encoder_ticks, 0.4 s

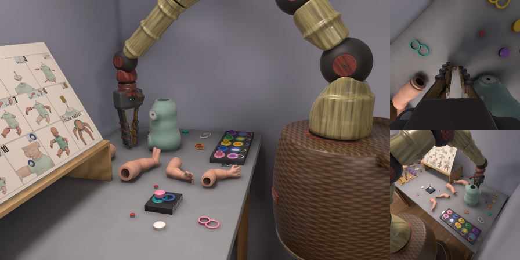R joints 26 37 27 68 0 47 24, 649 -306 31, -1 0 -100, -77 -63 0, 19. Torso joints 245. Base. Camera 460 936 437, -3 -96 -29, -100 4 -1
2349,2472,2357,2826,2050,2586,2323,19,245,0,0,2048

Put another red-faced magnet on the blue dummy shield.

2348,2477,2360,2826,2050,2578,2323,19,245,0,0,2048
